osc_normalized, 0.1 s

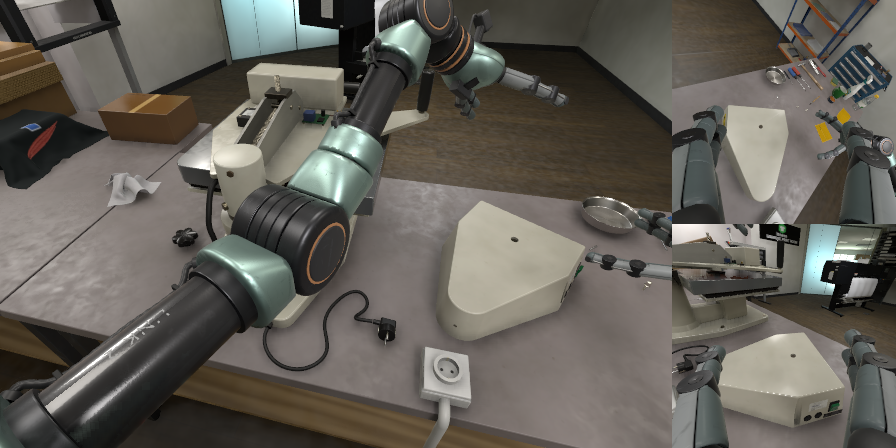R 646 -366 267, 71 68 -19, 70 -70 12, 126, tips 0 -75 145, 12 74 147, -12 74 147. L 731 -139 447, 42 -71 -56, -62 -68 39, 126, tips 0 75 146, 12 -74 147, -12 -74 147. Camera 137 16 659, 73 17 -66, 22 -97 0

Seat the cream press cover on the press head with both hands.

[0.002, 0.001, 0.003, 0.000, 0.000, 0.000, -1.00, 0.000, 0.000, 0.000, 0.000, 0.000, 0.000, 0.000, 0.000, 0.000, -0.001, 0.001, 0.002, 0.000, 0.000, 0.000, -1.00, 0.000, 0.000, 0.000, 0.000, 0.000, 0.000, 0.000, 0.000, 0.000]
